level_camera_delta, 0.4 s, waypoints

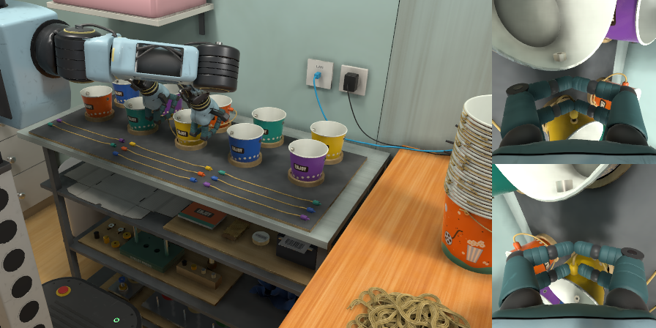R -100 636 1323, 17 86 48, -51 49 -71, 0, tips 19 -7 108, 19 7 108, -19 12 109, -19 -12 109. L -249 631 1422, 26 85 46, 52 -53 67, 0, tips 19 4 110, 19 -7 111, -19 -7 110, -19 7 110. Base. Camera 707, 0 50 87, 100 -1 0

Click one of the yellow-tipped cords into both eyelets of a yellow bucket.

R500500500t500501500i500499499m500497499r500503499 L504500498500500500500t500496497i500508495m500504497r500495497 B500500500
